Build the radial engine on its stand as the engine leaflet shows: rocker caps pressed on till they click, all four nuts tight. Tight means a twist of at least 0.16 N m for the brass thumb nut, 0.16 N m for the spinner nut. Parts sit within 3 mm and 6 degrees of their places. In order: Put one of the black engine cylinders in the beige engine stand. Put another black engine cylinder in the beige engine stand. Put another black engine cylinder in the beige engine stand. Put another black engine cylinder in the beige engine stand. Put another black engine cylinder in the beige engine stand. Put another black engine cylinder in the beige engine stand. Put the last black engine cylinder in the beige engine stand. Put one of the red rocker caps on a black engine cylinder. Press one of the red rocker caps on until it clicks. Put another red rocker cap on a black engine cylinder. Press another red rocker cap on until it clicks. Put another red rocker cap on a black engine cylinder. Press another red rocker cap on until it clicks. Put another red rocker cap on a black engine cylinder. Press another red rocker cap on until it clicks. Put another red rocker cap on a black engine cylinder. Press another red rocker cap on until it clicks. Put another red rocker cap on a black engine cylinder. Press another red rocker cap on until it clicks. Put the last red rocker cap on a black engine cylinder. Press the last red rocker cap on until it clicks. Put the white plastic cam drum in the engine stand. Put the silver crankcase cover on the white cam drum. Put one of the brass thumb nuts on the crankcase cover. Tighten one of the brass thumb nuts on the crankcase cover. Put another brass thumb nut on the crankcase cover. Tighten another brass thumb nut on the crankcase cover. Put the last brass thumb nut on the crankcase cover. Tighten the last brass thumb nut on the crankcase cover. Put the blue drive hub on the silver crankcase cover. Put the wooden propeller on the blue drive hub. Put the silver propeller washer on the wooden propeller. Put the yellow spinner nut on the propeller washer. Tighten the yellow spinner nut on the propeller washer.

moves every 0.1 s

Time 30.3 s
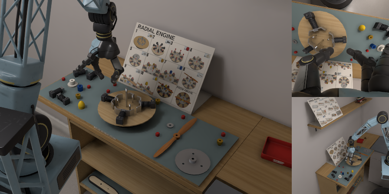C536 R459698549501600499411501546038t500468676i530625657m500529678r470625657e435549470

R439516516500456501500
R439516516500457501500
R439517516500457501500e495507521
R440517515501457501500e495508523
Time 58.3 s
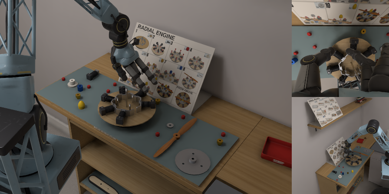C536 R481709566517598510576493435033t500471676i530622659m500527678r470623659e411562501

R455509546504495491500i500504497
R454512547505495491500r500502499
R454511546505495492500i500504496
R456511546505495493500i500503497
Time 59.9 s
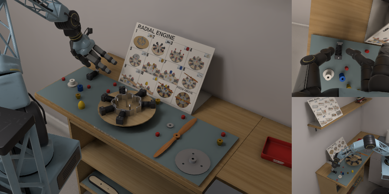C536 R436721613528593523585487448033t500471676i530621661m500527678r470625657e375584518

R501510499
R501521500t500501500m500499500
R501526500t500504500m500495500
R501523500
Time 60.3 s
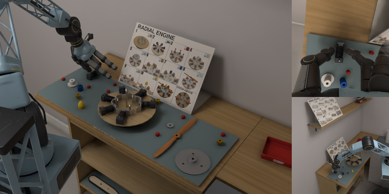C536 R437729613528593523585487448028t500473676i530620661m500525678r470625657e375588521

R500513499t500504500m500495500
Rt500504500m500495500
R500500500t500504500m500499500
Rt500501499i500503497m500496498r500498501
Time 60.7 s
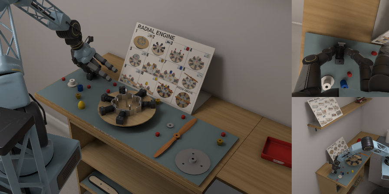C536 R437731613528593523585487448023t500476676i530620661m500522679r470624657e375590523

Rt500501499i500500499m500495498r500495505
Rt500502499i500499501m500493498r500493506
Ri500499501m500495499r500493506
Rr500494505
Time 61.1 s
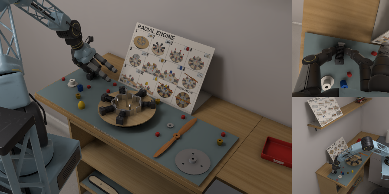C536 R437732613528593523585487448023t500475675i530618663m500521678r470617663e375590523

Rt500504499m500494498
R500497500t500508498i500499501m500488496r500497502
R500493500t500513496i500496503m500481493r500497502
R500485500t500514495i500494504m500480492r500495503
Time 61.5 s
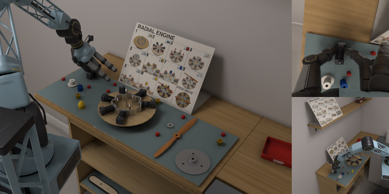C536 R437730613528593523585487448020t500476675i530615665m500520678r470613667e375589522

R500480499i500494505m500480492r500492505
R500479499i500493505r500492505
R500481500i500492505r500492505
R501488501i500495503r500493504
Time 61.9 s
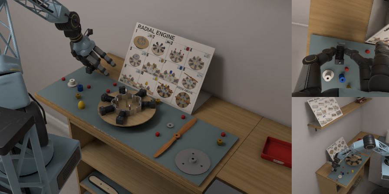C536 R437721613528593523585487448020t500477675i530606671m500520678r470604672e375585518

R500496500
Ri500497502r500496502
R500500500
R501499498r500497501
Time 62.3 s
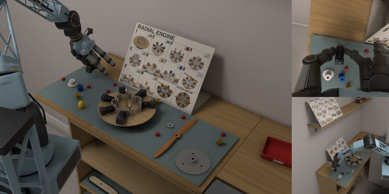C536 R437721613528593523585487448020t500477675i530603673m500520678r470599675e375584518

R508495488500496500500
R516489476500491500500i500501499r500497501
R523483465500486500500
R526482459500484500500i500500499r500498501
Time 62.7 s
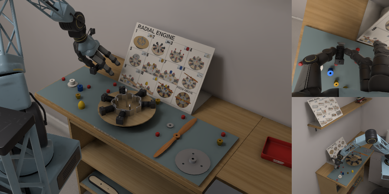C536 R444716602525593527591486462020t500477675i530603673m500520678r470596676e384575512

R526482458500483501500i500498501
R527481458500483501500i500496502e549464464
R527481458499484501500i500495502e541470464
R525482459499484500500e535475464
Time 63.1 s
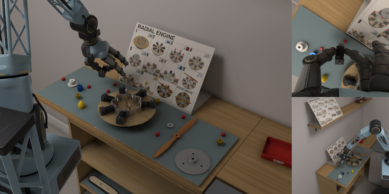C536 R455708585518593533598487485020t500477675i530598675m500520678r470595676e403560497

R525483461499485500500i500497501e532479465
R526483462499485501500i500497501e528482466
R525483462499485501500e523484467
R525483462500485500500e517486469
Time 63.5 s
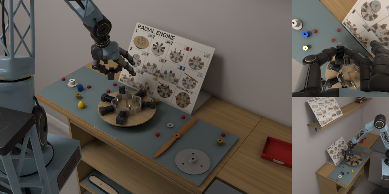C536 R465701569510593536599487507020t500477675i530595676m500520678r470595676e415551482

R525483461500484500500e515488469
R526483460499483501500
R528482458499483501500
R530480454499481500500
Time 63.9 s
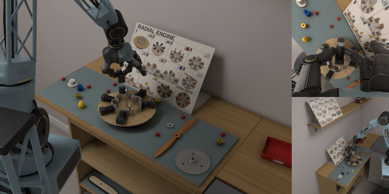C536 R476694551501593537594487531020t500477675i530595676m500520678r470595676e423546467

R532479450499480500500
R534480448499479500500
R534487449499479500500
R530508455499482501500
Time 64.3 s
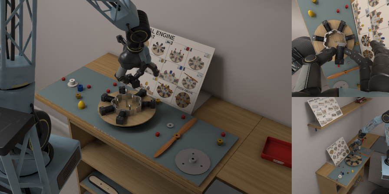C536 R490687530490593536580486558020t500477675i530595676m500520678r470595676e428544455

R524530464498485501500
R514548481498491500500
R506551493e527517540
R500542498e521515533
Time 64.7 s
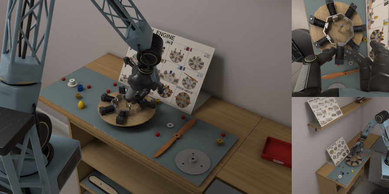C536 R495706523486593534574487566020t500477675i530594676m500520678r470595676e439549468

R499529499
R500514499
hold
R499499500500500500500
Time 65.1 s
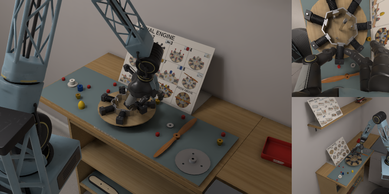C536 R495711523486593534574487566020t500477675i530594676m500520678r470595676e443552474

R500500500
hold
hold
R499502500499500499500
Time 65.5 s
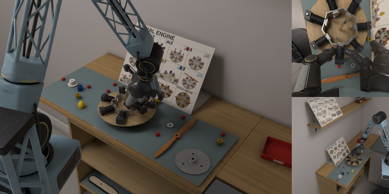C536 R495711523486593534574487566020t500477675i530594676m500520678r470595676e443552474

R499504500
R500504500499500499500
R500504500
R500505500
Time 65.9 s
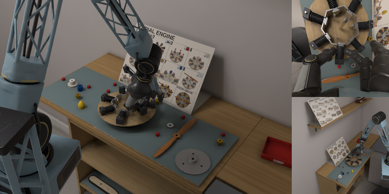C536 R495713523487594532574487566020t500477675i530594676m500520678r470595676e443552475

R500509500
R500514500
R500518500
R500515500
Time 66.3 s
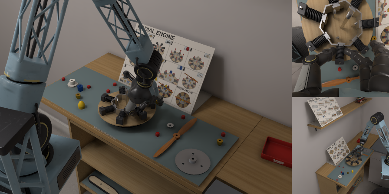C536 R495719523487594532574487566020t500477675i530594676m500520678r470595676e447555479

R500508500
R500502499
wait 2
R500500500t500509497m500486495
Rt500503499m500496499
R500499500t500499500m500501500
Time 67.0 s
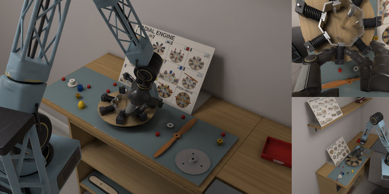C536 R495720523487594532574487566021t500476675i530594676m500521678r470595676e449556480

hold
Rt500499500
Rt500499500m500500499
R500499500t500497500m500503500
R500496500499499500500t500495500m500504500
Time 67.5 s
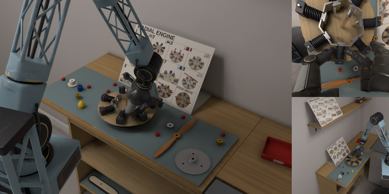C536 R495720523487594532574487567027t500473676i530594676m500523678r470595676e448556480

R499491501494499498500t500496500i500504498m500504500r500504498
R499486502488499496500t500499500i500515492m500503500r500516491e476493498
R498482503485499494500i500517491r500520488e472492497
R500480502485499493500t500500501i500520487r500516490e472493500
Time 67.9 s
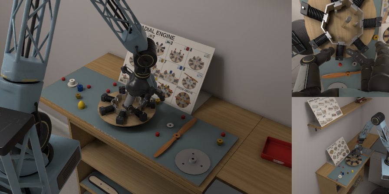C536 R494714523492598517572494569032t500471676i530609669m500527678r470610668e441553479

R500480503485499493500t500499500i500516489r500514490e473495504
R500482503485499493500i500511491r500510492e477498505
R500489502490499496500i500507495r500508493e486500504
R501495501495500498500r500505496e495500503
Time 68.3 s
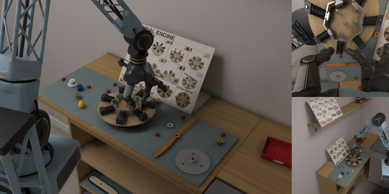C536 R494708523499600501571500570033t500470676i530623658m500527678r470622658e432552480

Re499500502
hold
Rm500501500
R500500500t500491504m500509503
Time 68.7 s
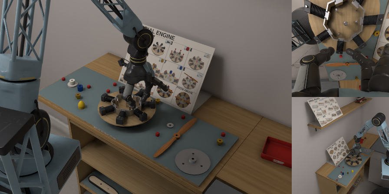C536 R494708523500600500571500570034t500470676i530624657m500528678r470625657e432552480

Rt500473507m500530506
Rt500451504m500544504
Rt500447497m500552497
Rt500463494
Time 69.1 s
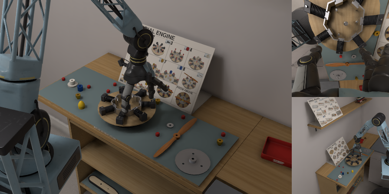C536 R494708523500600500571500570134t500422681i530624657m500579682r470625657e432552480

Rt500481495m500520495
Rt500489496
hold
R500498500t500498498m500499499
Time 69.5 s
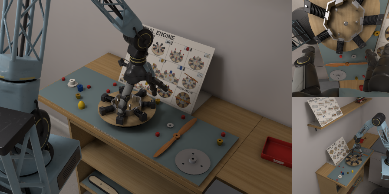C536 R494708523500600500571500570152t500408676i530624657m500590679r470625657e432552480

R500488500t500504499m500495499
R500475500t500508500m500492500
R500463500t500509500m500491500
R499458501500499500500t500510500m500490500
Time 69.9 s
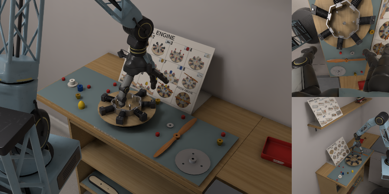C536 R494696523500600500571500570140t500417676i530624657m500580679r470625657e429549473

R497458508500495500500t500509500m500490500
R493463517500490500500t500508500m500490500
R488478528499483500500t500506500m500489500
R485494537499479501500t500506500m500489500
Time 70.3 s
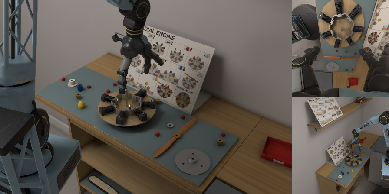C536 R491683532501600500557500582117t500426677i530624657m500567678r470625657e425546465

R484508541499477501500t500507499m500489499
R484515540500477500500t500508499m500489499
R484518538501477500500t500508499m500489500
R483518538501477500500t500508500m500489501
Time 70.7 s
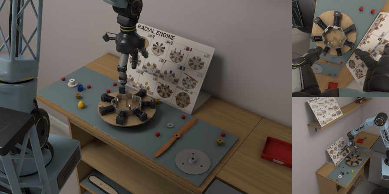C536 R484689548500600500526500597095t500435676i530624657m500553678r470625657e426550476

R484519539500477500500t500509500m500489496
R484518539501477500500t500509500m500488491e501514529
R484518538501477501500t500510500m500489486
R484517538501477501500t500509500m500490486
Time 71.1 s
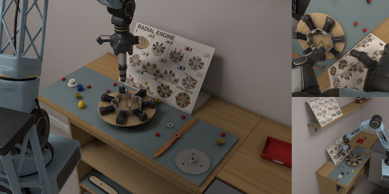C536 R477697565500600499492501600069t500445676i530624657m500537667r470625657e427555488

R485518538501478500500t500509498m500491491
R485518538501478500500t500510493m500490496
R484518538501478500500t500511488m500491499
R485520537501478500500t500511485m500494500
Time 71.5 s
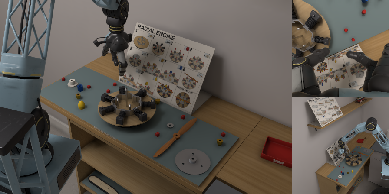C536 R470705581500600499460501592045t500458667i530624657m500526660r470625657e429562500

R486524534501479500500t500510488m500497500
R487529531501481500500t500509493
R489534525501486500500t500507498m500499500
R492538518501490500500t500506500
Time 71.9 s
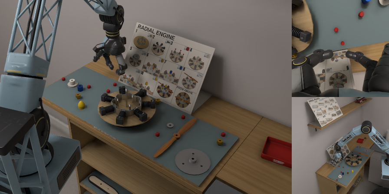C536 R465718593500600499438501579032t500469657i530624657m500524660r470625657e431572512

R496534509501494500500t500505501
R499527503t500499500m500497499r500499501
R500515500t500500499i500496503m500494498r500495504
Rt500502500i500500499m500501500r500501500
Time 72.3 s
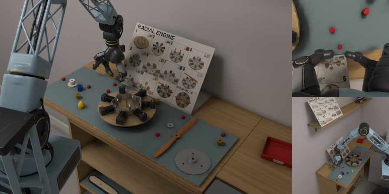C536 R464727595500600500435500576028t500471658i530623658m500522659r470623658e433578518

hold
Rm500503501
R501502500i500501499
R501511500i500500501
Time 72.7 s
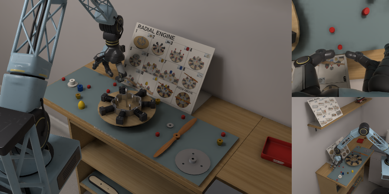C536 R464728595500600500436500577027t500473658i530624657m500524660r470624657e433578518

R501521500t500502500i500501500m500498500e500511511
R500524500t500505500m500495500
R500521500t500505500
R500512499t500504500m500495500
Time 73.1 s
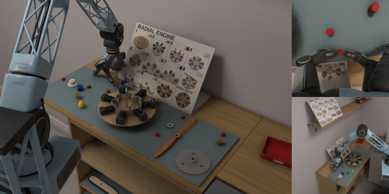C536 R465737595500600500436500577019t500477658i530625657m500520660r470625657e434583522

Rt500503500m500495500
Rt500503500m500495500
R500501500t500503500m500495500
Rt500500499i500499501m500499499r500499501
Rt500501498i500495505m500496497r500495505
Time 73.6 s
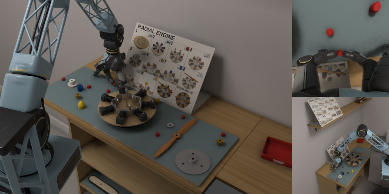C536 R465737595500600500436500577013t500479658i530625657m500516660r470624657e434583523

Ri500493506r500493506
Rt500503499i500492507m500495498r500493506
Ri500492506m500496499r500492506
R501497499i500492506r500492506
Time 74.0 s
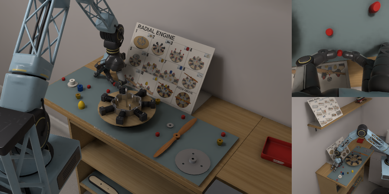C536 R464737595500600501436499577013t500479657i530619662m500515659r470617664e435583523

R501493499m500496499r500492506
R500486500t500503499i500492506r500492505
R499480500i500493505m500495498
R500478500
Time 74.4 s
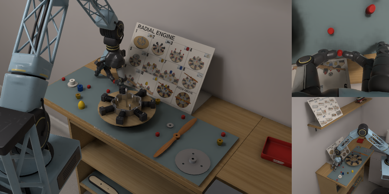C536 R464732595500600500436500577013t500479658i530610669m500515660r470607670e434580520

R501482500i500498501r500496502
R500489501r500495503
Ri500499500
Ri500497502r500496502
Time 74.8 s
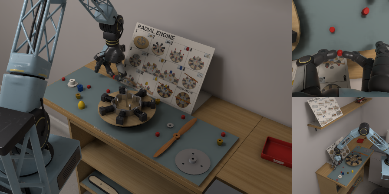C536 R464727595500600500436500577012t500479658i530607670m500515660r470602673e433578518

Ri500496502r500498501
R501498498
R502485494
R505472486i500497501
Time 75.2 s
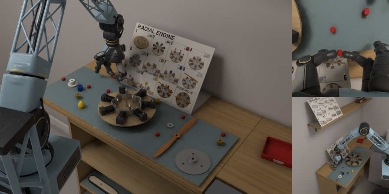C536 R465725594500600500436500577012t500479658i530603672m500515660r470600674e433576516

R511467469
R517472453
R520482446
R519491447
